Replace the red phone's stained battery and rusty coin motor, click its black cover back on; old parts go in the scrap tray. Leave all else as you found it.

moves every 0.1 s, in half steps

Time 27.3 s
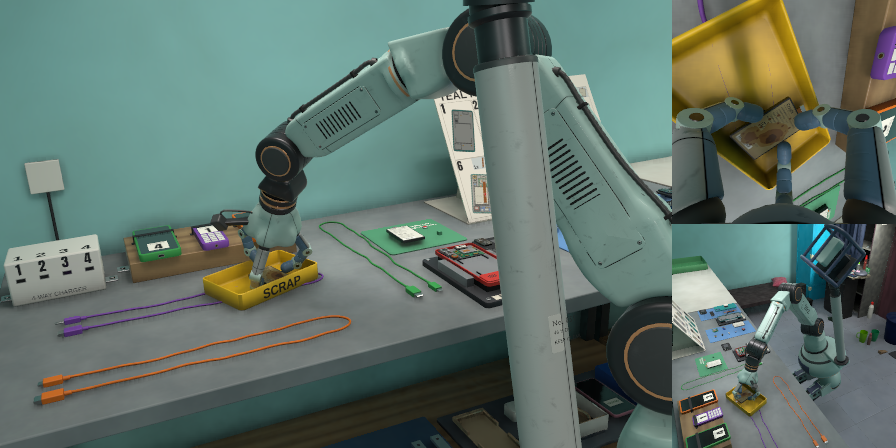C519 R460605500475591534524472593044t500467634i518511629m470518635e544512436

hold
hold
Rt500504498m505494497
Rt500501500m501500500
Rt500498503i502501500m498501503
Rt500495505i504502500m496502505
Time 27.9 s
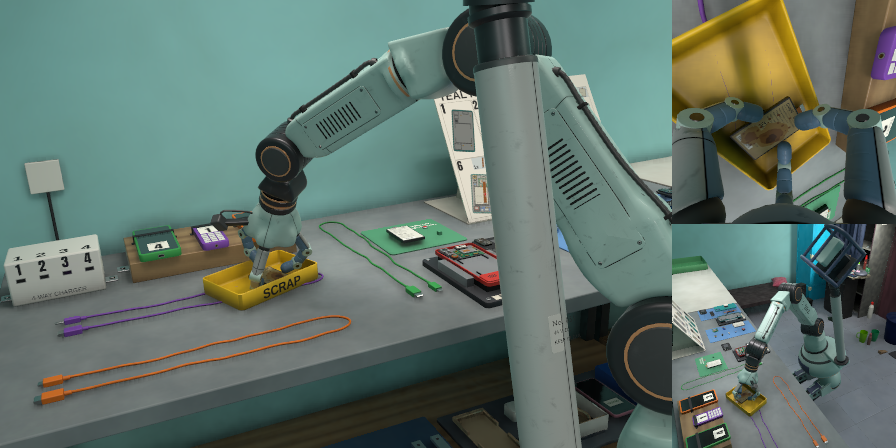C519 R460605500475591534524472593044t500466634i518511629m470518636e544512436

Ri508504504
Rt500499501i510506507m500499500
Ri508505507m502499499
Rt500501499
hold
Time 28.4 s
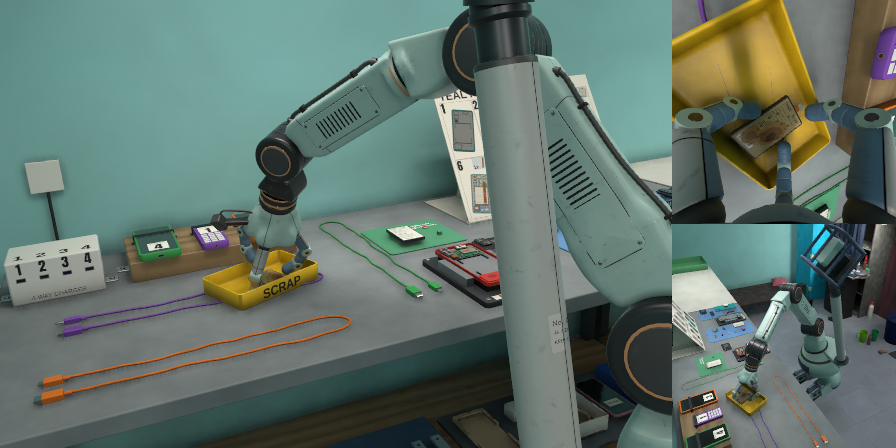C519 R460605500475591533524472593056t500464637i529517636m468519638e544512436

hold
R500498500t500499501i501500501
R500494500
R500488500
R500482500i501501500
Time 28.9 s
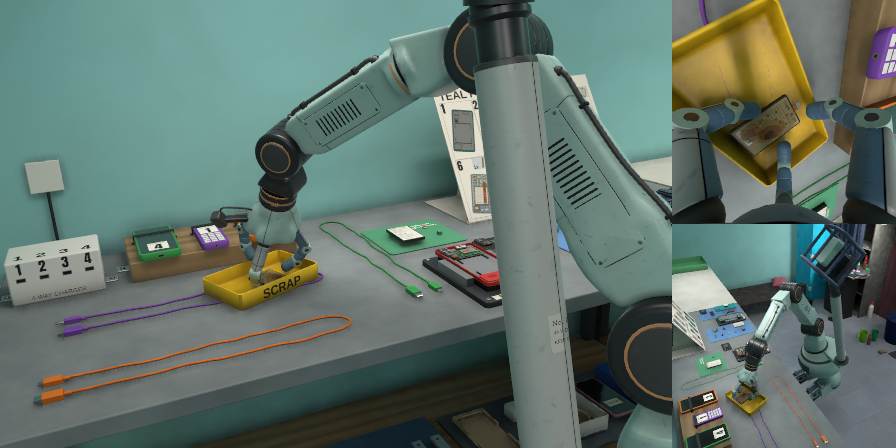C519 R460603500475591534524472593057t500463638i531518638m468519638e545512436

R500476500
R500472500m500499500
R500476500
R500488500
hold
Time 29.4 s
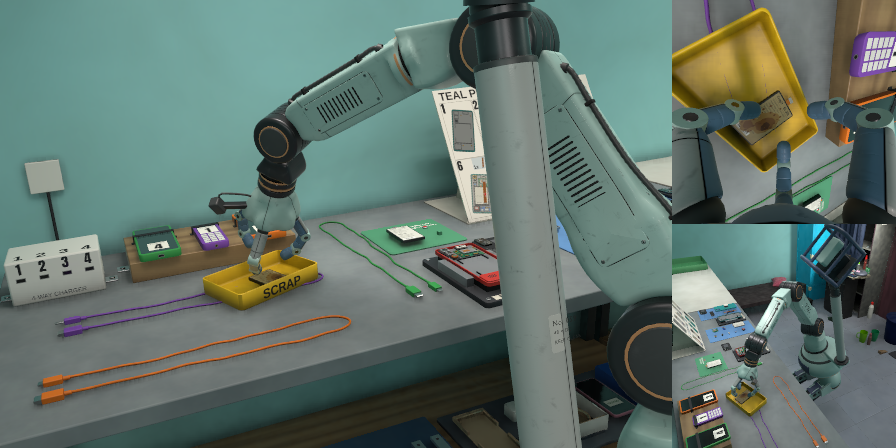C519 R460598500475591534524472593057t500463638i531518638m468518638e546511435

R500500500
hold
R506496500502498500500t500511495i490494495m510494494
R516488499504494502500t500512494
R538482499506488505500i491495496m509495495
R566482501509484507500i491494499m509495499
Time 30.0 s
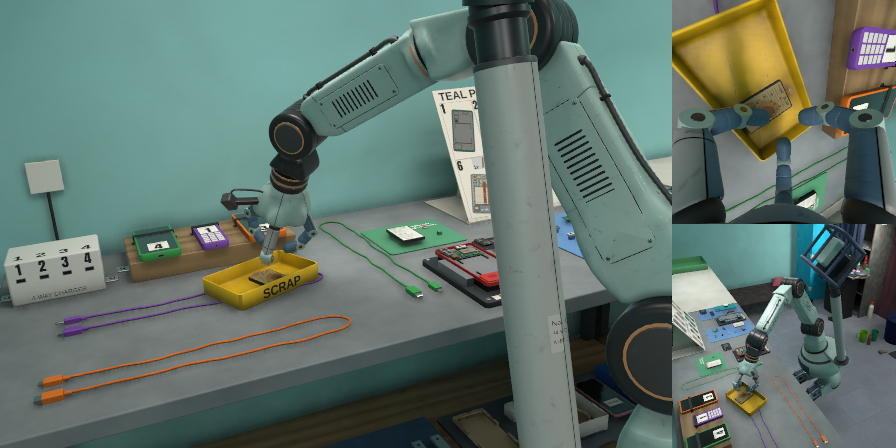C519 R464595500471589535520470593036t500474633i522513633m477513633e551508433

R588482501513482507500t500502500i491494500m510495500
R602484500516482505500t500502500i495497500m504498500
R610488499516484501500t500503500i496498499m505498499
R612490499516484497500t500506500
R608492499515486493500
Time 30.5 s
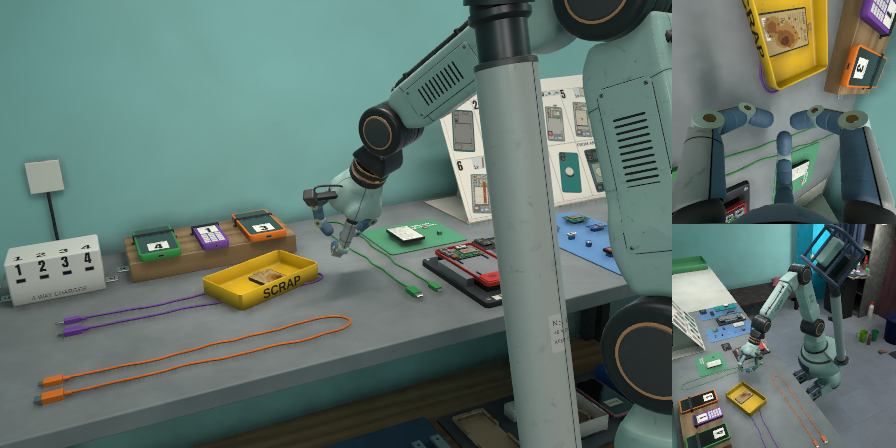C519 R494591500462582542505456590018t500480633i514508633m487508632e571497421

R606496499513486489500t500505500m501499500
R610498501509486483500t500505500
R608500501502488476500t500503498i494497497m505497497
R604504501494488470500t500502500i499500500m500500501
R593508502485488469500t500503498i495497497m505497497
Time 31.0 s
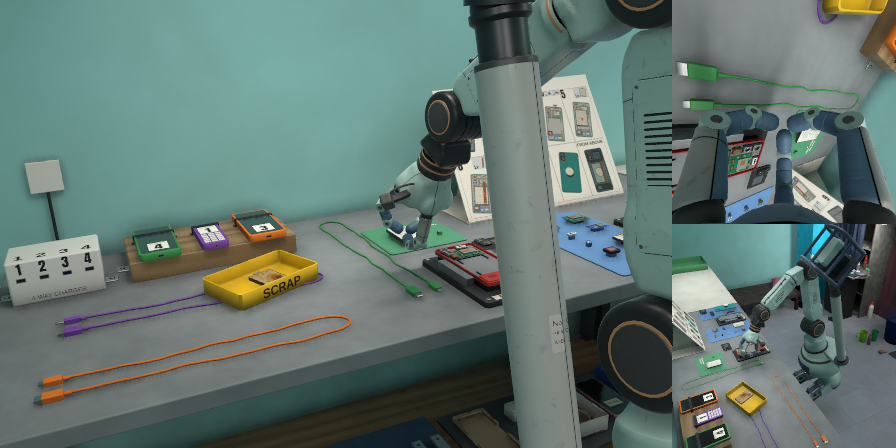C519 R521591500471586542487453587010t500485632i510506631m489506631e580494409

R579510504479490470500t500500501i502501501m498501501
R565512505475492470500m498501501
R553514506472492472500
R545514504470492474500i502501501
R535514505470492478500
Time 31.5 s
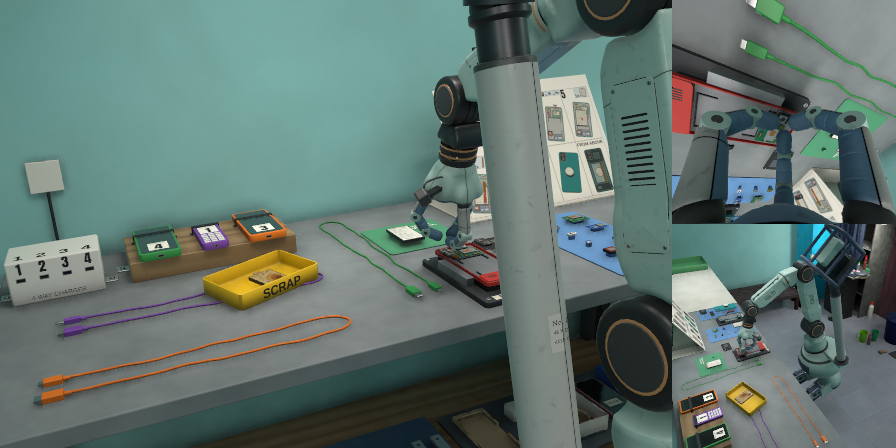C519 R539594501491598519470480593013t500485632i512507632m488507632e576496416

R522512504472494482500
R514512503477496486500
R506510502483496489500
R502506502489496493500
hold
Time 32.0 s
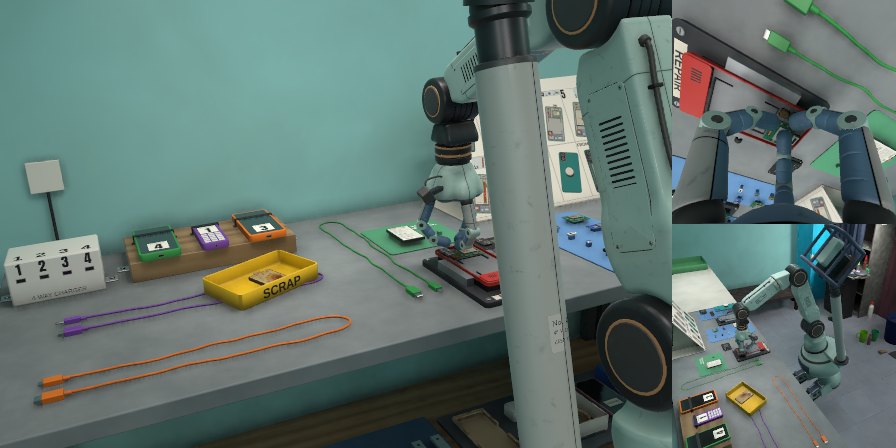C519 R543597501503600499464502593013t500485632i513507632m488507632e572499426

hold
hold
R500516500500502500500
R502528500
R502526500
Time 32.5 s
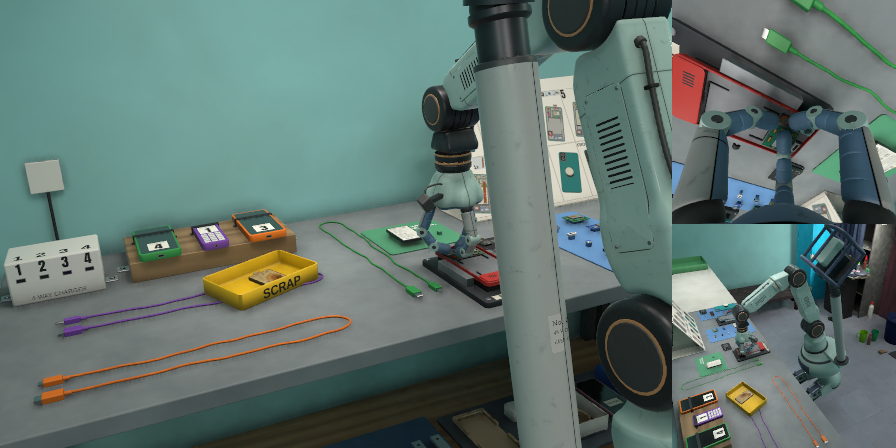C519 R544601501503600499465502594013t500485632i513507632m488507632e571500428

R500516500
R500510500
hold
R500502500
Ri501500502
Rt500505500i497498502m504498500
hold
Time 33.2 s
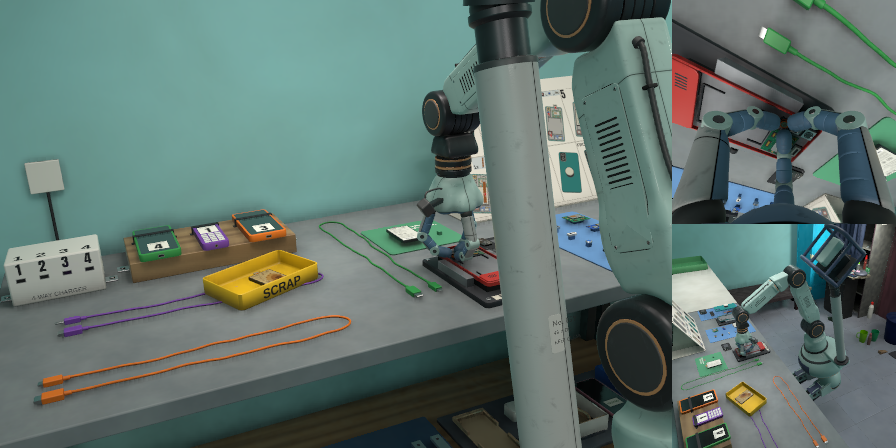C519 R543602501503600499465501594009t500488633i511506632m489506633e571500428

Rt500505500i497498501m504498500
Rt500499500m500500499
Rt500503497i497498497m504497496
Rt500506495i493496494m509495493
Rt500509494i490495492m512493491
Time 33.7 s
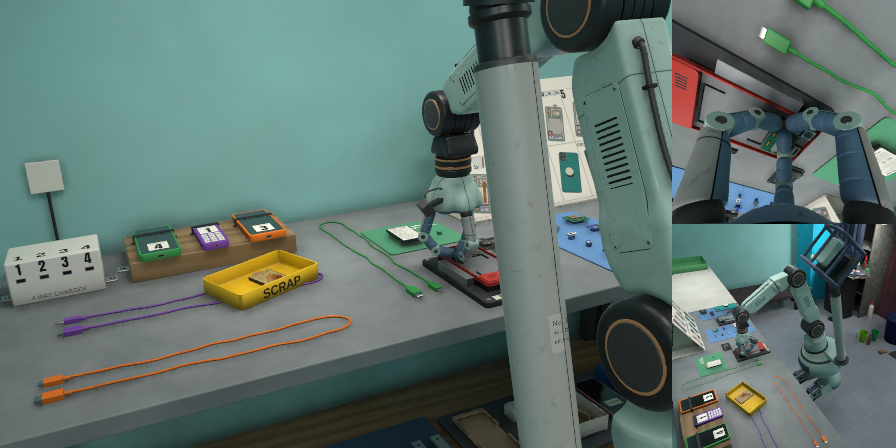C519 R543602501503600499465502594008t500488633i510505632m489507633e571500428

hold
R500500500i490494493
hold
R500498500
hold
